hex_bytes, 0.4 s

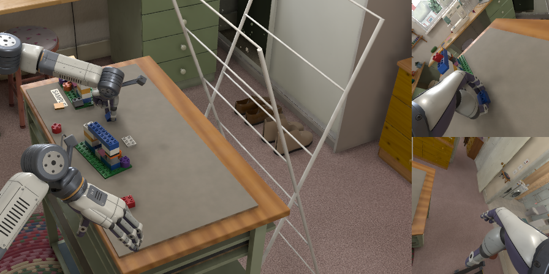R -165 919 858, 0 100 0, 100 0 -9, 96, tips 15 -12 123, 21 106 124, 4 106 125, -13 107 122, -28 104 102. L -276 1186 1660, 0 100 0, 35 0 -94, 30, tips 15 -24 124, 24 -68 125, 6 -68 125, -10 -40 66, -21 -39 59. Base. Camera 1214, 2 61 79, 100 -4 0

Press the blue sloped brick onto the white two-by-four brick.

800800800800800800000800800800800800800800800800800800800800800800800800800800800800DB580D7FB8007F081B8018008008008007FF7DE8008067EA800800800
